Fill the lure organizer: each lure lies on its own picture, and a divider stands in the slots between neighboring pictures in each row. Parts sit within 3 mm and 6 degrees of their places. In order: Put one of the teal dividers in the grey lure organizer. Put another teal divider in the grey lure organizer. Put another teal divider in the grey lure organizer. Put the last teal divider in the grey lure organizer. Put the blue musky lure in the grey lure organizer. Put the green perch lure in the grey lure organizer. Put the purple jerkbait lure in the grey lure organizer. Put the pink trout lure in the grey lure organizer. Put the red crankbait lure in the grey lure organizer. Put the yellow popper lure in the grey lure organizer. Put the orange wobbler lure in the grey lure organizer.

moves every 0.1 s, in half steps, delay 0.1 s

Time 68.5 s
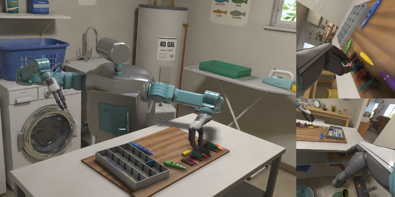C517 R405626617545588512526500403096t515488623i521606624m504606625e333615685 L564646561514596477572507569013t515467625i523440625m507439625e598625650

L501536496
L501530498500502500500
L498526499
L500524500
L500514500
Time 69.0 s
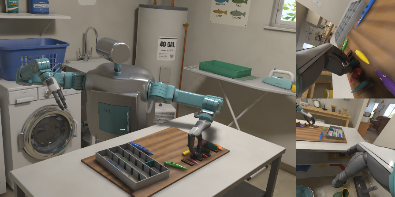C517 R405626617545588512526500403096t515488623i521606624m504606625e333615685 L564655560513596477572506569013t515467625i523440625m507439625e598626651

hold
hold
hold
Lt500494500i500503501m500504501
hold
Lt500494500i500505500m500505500
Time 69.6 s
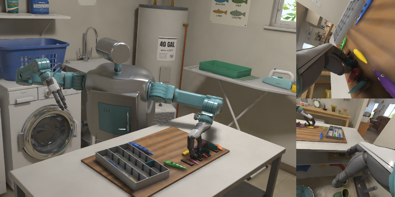C517 R405626617545588512526500403096t515488623i521606624m504606625e333615685 L564655560513596477572506569007t515464625i524441626m507442626e598626651

Lt500495500i500507500m500506500
Lt500495500i500506500m500506500
Lt500499499i500502499m500501499
Lt501494497i499502498m499502498
Lt501489496i499503498m499503497
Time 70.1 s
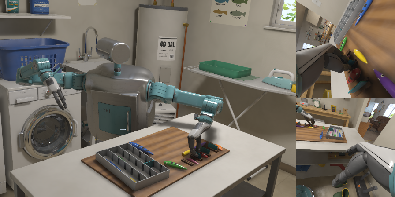C517 R405626617545588512526500403096t515488623i521606624m504606625e333615685 L564655560513596477572506569000t515461624i524447625m507446625e598626651

Lt501487495i499505498m499505497
hold
Lm500506497
hold
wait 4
L500492500
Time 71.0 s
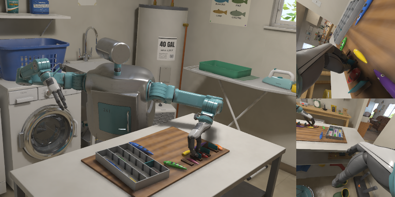C517 R405626617545588512526500403096t515488623i521606624m504606625e333615685 L564655560513596477572506569000t515459624i524447625m507446625e598626651

L500476500
L498456499500498500500
L492438498500496500500
L469440493500482500500
L433462486500458500500
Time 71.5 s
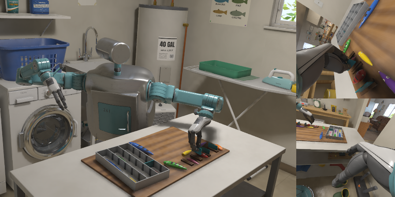C517 R405626617545588512526500403096t515488623i521606624m504606625e333615685 L563645560514596477570507571000t515459624i524446625m507446625e598623648

L406486480500442500500
L396496480500436500500
L396500480500434500500e453426406
L394500479498434501500e432416394
L394498479498434501500e408412390
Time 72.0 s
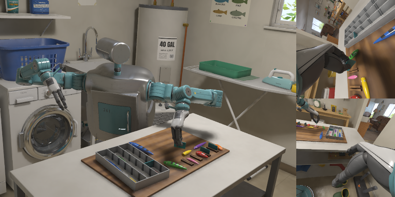C517 R405626617545588512526500403096t515488623i521606624m504606625e333615685 L538642555525596488525506597000t515459624i524446625m507446625e587606626

L396502480499434502500
L396500478499434502500
L396500478499436502500
L398500478498438499500e354468429
L405500482498442499500e352466451
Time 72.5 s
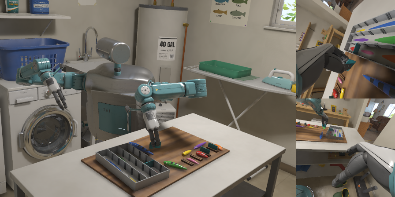C517 R405626617545588512526500403096t515488623i521606624m504606625e333615685 L509642550527596505461506592000t515459624i524446625m507446625e553591601

L423504487500454500500e379474473
L448510492499470502500
L474514495499484502500
L490508497498494499500
hold
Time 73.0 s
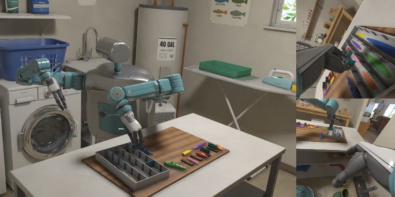C517 R405626617545588512526500403096t515488623i521606624m504606625e333615685 L497644548524596511438506579000t515459624i524446625m507446625e533589597

L500498500500500500500
L500500500
hold
L498506501495500495500
L497512503490502491500
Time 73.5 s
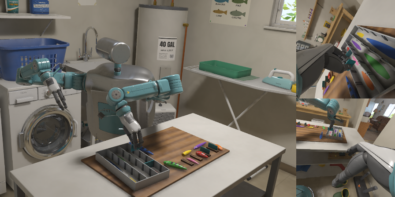C517 R405626617545588512526500403096t515488623i521606624m504606625e333615685 L497644548526596510438508578000t515459624i524446625m507446625e533589597

L497516503491502494500
L500514500497500497500
L500512500
L500510500
L500508500
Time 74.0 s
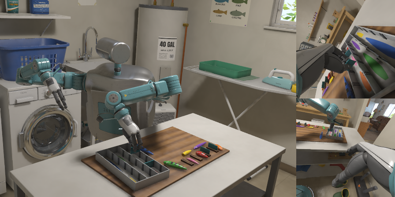C517 R405626617545588512526500403096t515488623i521606624m504606625e333615685 L496647548529595506439513578000t515459624i524446625m507446625e532591596

hold
hold
hold
L500508500
L500520500
L500526500
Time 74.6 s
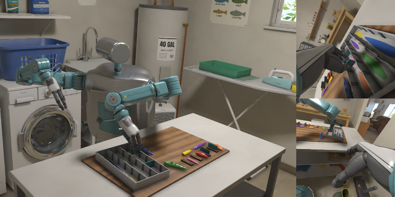C517 R405626617545588512526500403096t515488623i521606624m504606625e333615685 L496649548529596506439513578000t515459624i524446625m507446625e532592595

L500524500
L500518500
L500512500
L500506500
hold
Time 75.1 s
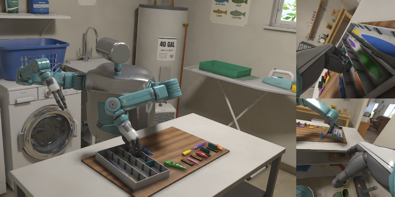C517 R405626617545588512526500403096t515488623i521606624m504606625e333615685 L497654548529595506439513578000t515459624i524446625m507446625e532594595

hold
Lt501492497i499504498m499504498
Lt500497499i500501499m500501499
Lt500501500i500499500m500499500
Lt500501500i500499500m500499500
Lt500502500i500498500m500498500
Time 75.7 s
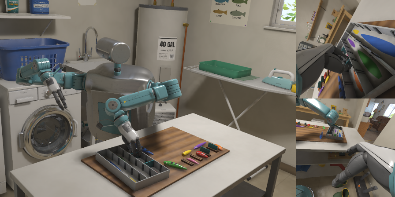C517 R405626617545588512526500403096t515488623i521606624m504606625e333615685 L497654548529596506439513578000t515460624i524445625m506445625e532594595

Lt500502500i500497500m500498500
Lt500505500i500495500m500495500
Lt500505500
Li500497500
Lt500503500
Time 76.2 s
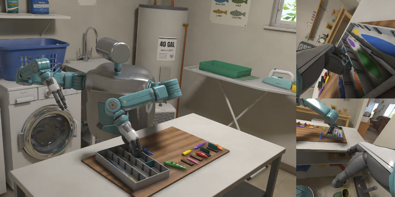C517 R405626617545588512526500403096t515488623i521606624m504606625e333615685 L497654548529596506439513578010t515465624i524440625m506440625e532594595

hold
L500496500
L500490500
L500470500
L506454502500502500500
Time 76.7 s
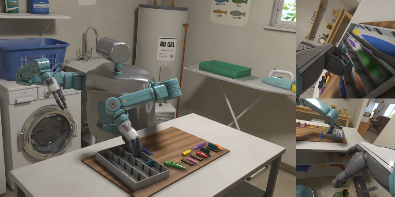C517 R405626617545588512526500403096t515488623i521606624m504606625e333615685 L496652548529595506439513578013t515467624i524440625m506440625e532593595

L531452508500516500500e550468522
L563462519502532501500e592468534
L592480529502546501500
L606492535501556502500
L614504537504560501500
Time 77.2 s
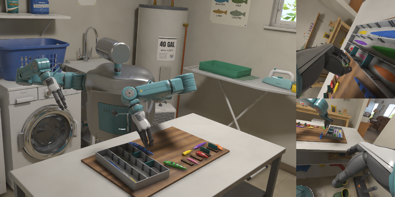C517 R405626617545588512526500403096t515488623i521606624m504606625e333615685 L517644554528596496472512595013t515467624i524440625m506440625e559589606

L612506537504560501500
L614506537504560501500
L616504538504560499500
L617504536504560499500
L617506536504560499500
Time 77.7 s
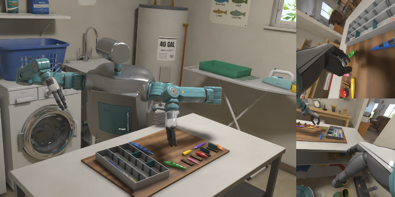C517 R405626617545588512526500403096t515488623i521606624m504606625e333615685 L543644562523596486521509597013t515467624i524440625m506440625e594614637

L617504536503558497500e533600615
L613504535503556497500
L597504531502550499500
L580504524501544498500e502522540
L561502519501534496500e502504523
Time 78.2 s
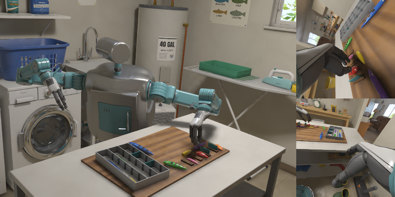C517 R405626617545588512526500403096t515488623i521606624m504606625e333615685 L572646571514596477566508575013t515467624i524440625m506440625e598632659

L542502514501522496500
L521500506501512498500
hold
L500500500
hold
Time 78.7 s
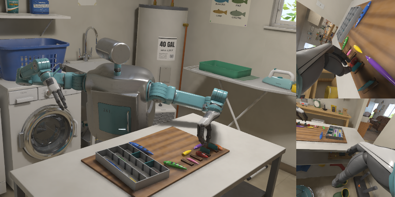C517 R405626617545588512526500403096t515488623i521606624m504606625e333615684 L576646572513596476572507569013t515467624i524440625m506440625e599632660

hold
L501516498
L500530494502498501500
L502536494
L501532496
L500528500
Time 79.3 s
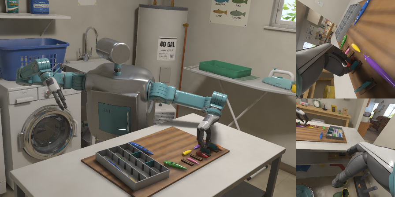C517 R405626617545588512526500403096t515488623i521606624m504606625e333615684 L576651571513596477571506570013t515467624i524440625m506440625e599633662

L500522500
L500514500
hold
hold
hold
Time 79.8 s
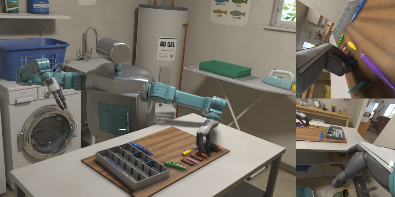C517 R405626617545588512526500403096t515488623i521606624m504606625e333615684 L576655571513596477571507570013t515467624i524440625m506440625e599633663

Lt500496500i500504500m500504500
hold
Li500504500m500505500
Lt500497500i500505500m500505500
Lt500497500m500505500
Li500505500m500505500
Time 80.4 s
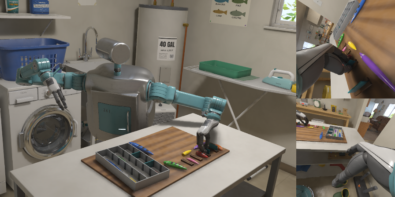C517 R405626617545588512526500403096t515488623i521606624m504606625e333615684 L576655571513596477571507570001t515462624i524446625m506446625e599633663

Lt500497500i500504500
Lt500497499i499502499m500501499
Lt501492497i498503498m500503498
Lt502488495i498505497m499505496
Lm499505497
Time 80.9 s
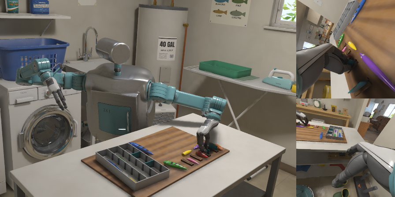C517 R405626617545588512526500403096t515488623i521606624m504606625e333615684 L576655571513596477571507570000t515461624i523448625m507448625e599633663

Lt501489496m499506497
hold
hold
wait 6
L500492500
L500478500e499502489
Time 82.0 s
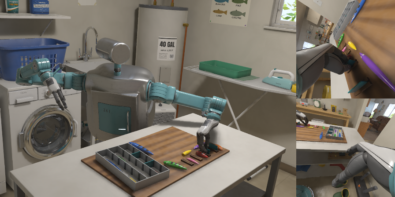C517 R405626617545588512526500403096t515488623i521606624m504606625e333615684 L576655571513596477571507570000t515460623i524448625m506448625e599633663

L498458499
L494440498500498500500
L475442487500486500500
L442462470500470500500
L416482458500458500500
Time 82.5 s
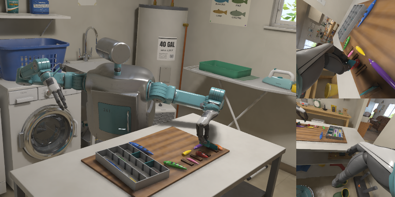C517 R405626617545588512526500403096t515488623i521606624m504606625e333615685 L568642567517596480560506580000t515460623i524448625m506448625e599628656

L403494453500454500500
L402498450498452499500
L402500450498450499500
L402500450499450502500
L402500450499450502500e433428388
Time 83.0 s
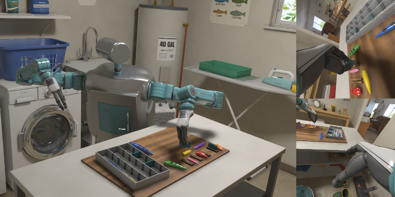C517 R405626617545588512526500403096t515488623i521606624m504606625e333615685 L542642555525596489520506598000t515460623i524448625m506448625e592612633

L402500450499450502500e417428388
L402498450498450501500e400434394
L402500450498450501500
L404500451498450499500
L404500451500452500500
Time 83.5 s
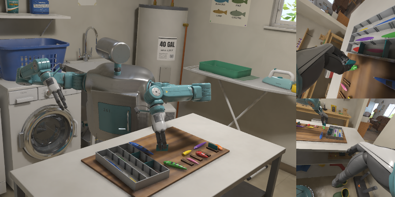C517 R405626617545588512526500403096t515488623i521606624m504606625e333615685 L520642543527596499479506598000t515460623i524448625m506448625e564597605

L402500450500452500500
L405500453498454501500
L414500458498458499500e358500467
L432504467498466499500
L454510477498478499500
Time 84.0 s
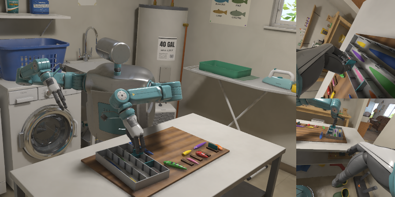C517 R404626617545588512526500403096t515488623i521606624m504606625e333615684 L495643532525596511441507581000t515460623i524448625m506448625e527596594

L477512487499488502500
L491506494
L499502498498500499500
L500500500
hold
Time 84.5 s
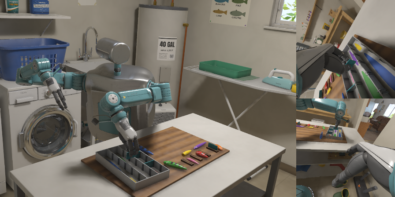C517 R405626617545588512526500403096t515488623i521606624m504606625e333615684 L493644531525596511438507579000t515460623i524448625m506448625e522598593

hold
L501506498502506499500
L501512498502512499500
L501514498t500490497
L500512500
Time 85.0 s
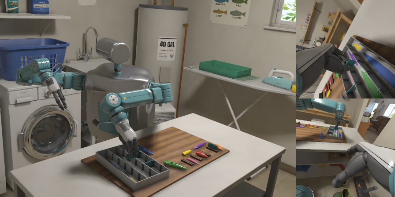C517 R405626617545588512526500403096t515488623i521606624m504606625e333615684 L493646530526596510443507582000t515461623i524448625m506448625e523599593

L500512500
L500512500
hold
hold
hold
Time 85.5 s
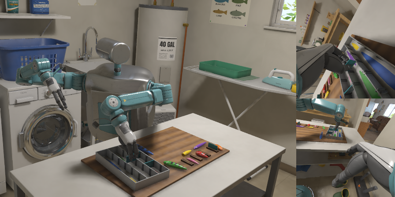C517 R405626617545588512526500403096t515488623i521606624m504606625e333615684 L493648530526596510443507582000t515461624i524448625m506448625e523600592

L500510500
L500520500
L500526500
L500524500
L502520501
L502514501
